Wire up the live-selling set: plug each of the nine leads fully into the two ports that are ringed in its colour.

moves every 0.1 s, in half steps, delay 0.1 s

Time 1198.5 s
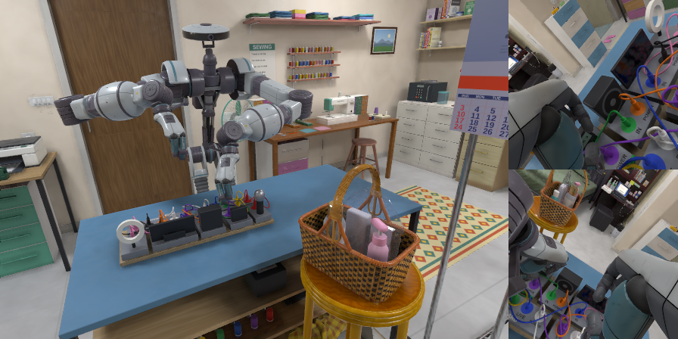C521 R425581497500600500544500410009t524538633i526579636m508555593e304541558 L468622490507600500507499600009t524462633i526421635m509445592e549551595

hold
hold
hold
hold
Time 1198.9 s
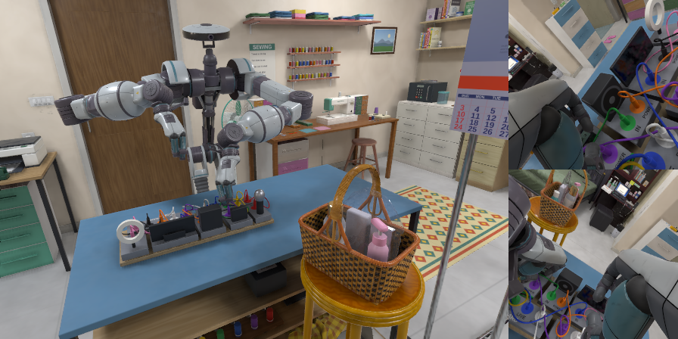C521 R425580497500600500544500410009t524538633i526579636m508555593e304541558 L468623490507600500507500600009t524462633i526421635m509445592e549552595

hold
hold
L501500499
hold
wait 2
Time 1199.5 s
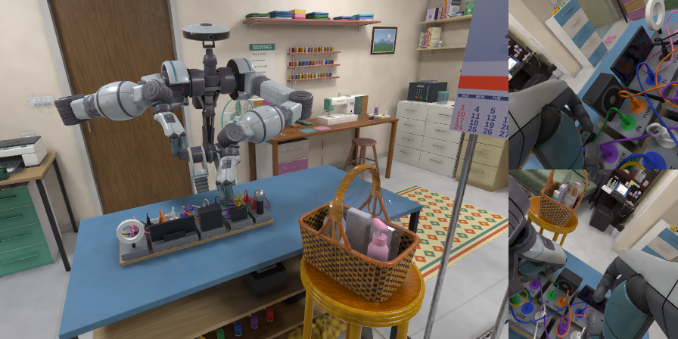C521 R425580497500600500544500410009t524538633i526579636m508555593e304541558 L469623490507600500506500600009t524462633i526421635m509445592e549552596

L500504503
L501510504
L501516504
L503520506
L503522506
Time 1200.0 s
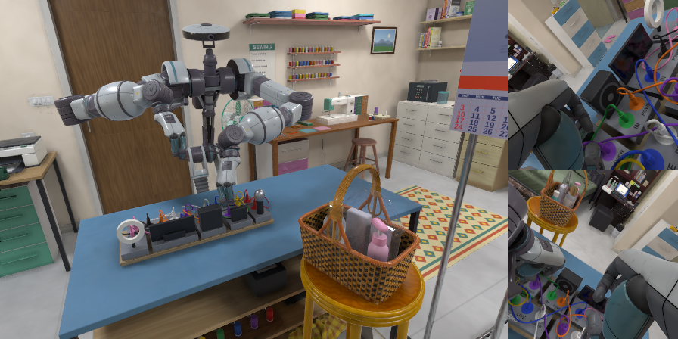C521 R425580497500600500544500410009t524538633i526579636m508555593e304541558 L469625491507600500506500600009t524462633i526421635m509445592e549553596

L503520506
L501514504
L500508503
L500504503
